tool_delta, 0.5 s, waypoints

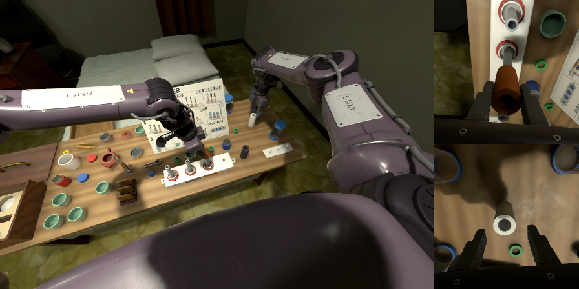R 204 582 587, 0 100 0, 32 0 -95, 53. L -62 507 304, 25 97 8, -32 0 95, 33. Base. Camera 1483, 0 84 54, 100 0 0

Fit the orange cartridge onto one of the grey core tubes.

R501500501500500500500 L487501510501520500494 B500500500
